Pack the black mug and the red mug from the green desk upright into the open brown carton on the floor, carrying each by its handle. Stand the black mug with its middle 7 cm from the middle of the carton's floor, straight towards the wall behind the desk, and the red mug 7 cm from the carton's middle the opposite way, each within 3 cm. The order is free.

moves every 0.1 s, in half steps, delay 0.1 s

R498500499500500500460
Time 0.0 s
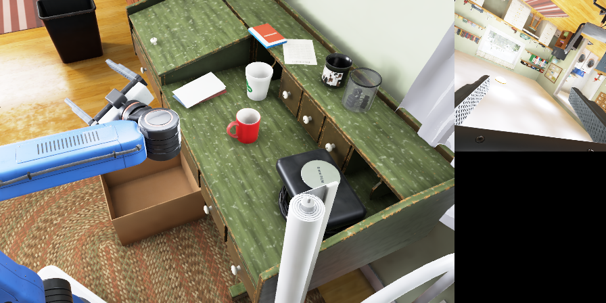C549 R414641430427507568437533430128

R498502501499500498460
R501504504497500497460
R509506508494502493500
R514508513491502490460
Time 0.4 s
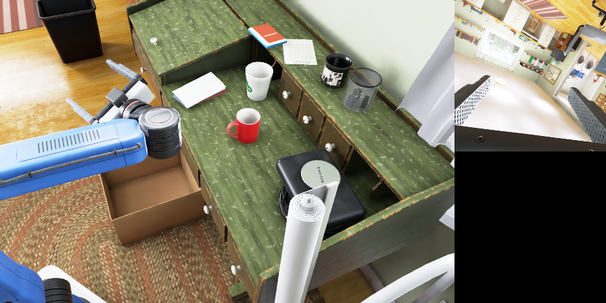C549 R416642431428512569438533429088

R520512517487502485460
R528516523484504482460
R536518529481506478473
R541520534480506475500
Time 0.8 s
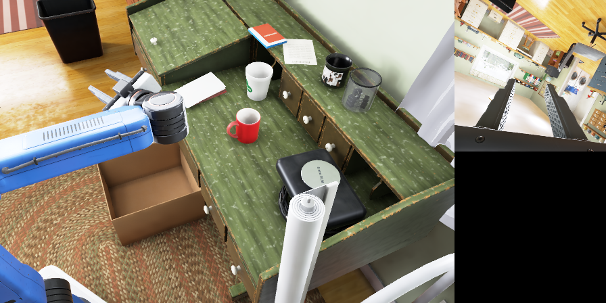C549 R423646436433530568440532427040

R546522534479506471500
R548522536478506469500
R549522538478506469500
R551522537480508468500
